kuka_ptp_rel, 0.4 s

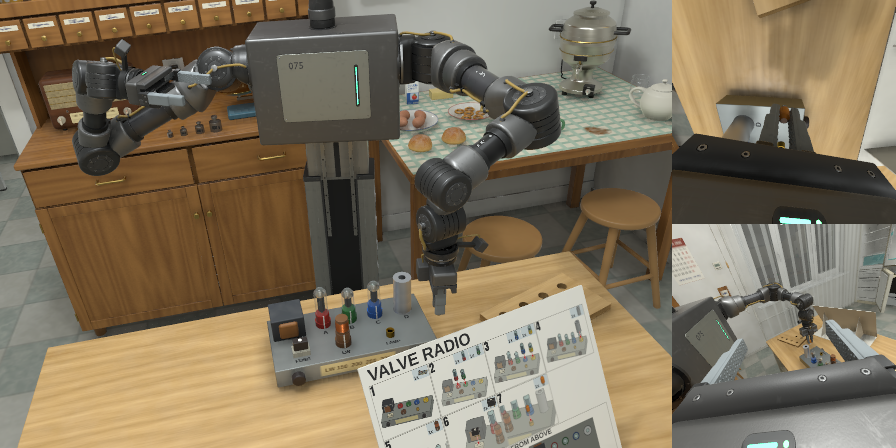R joints 22 58 35 141 -54 40 -71, 336 -255 523, 22 97 -7, 97 -22 -2, 110. L joints 88 29 -106 91 -73 -2 66, 543 238 106, 0 0 -100, 100 8 0, 14. Torso joints 795. Base. Camera 1503 130 912, -85 -8 -53, -5 100 -7

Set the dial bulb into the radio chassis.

R: PTP_REL {A1 0.12, A2 -0.02, A3 -0.25, A4 0.19, A5 0.07, A6 -0.24, A7 0.08}
L: PTP_REL {A1 1.61, A2 -11.22, A3 -3.52, A4 -7.82, A5 2.87, A6 4.17, A7 2.36}
L: GRIP(10.9)
SET_torso({t1 0.8})
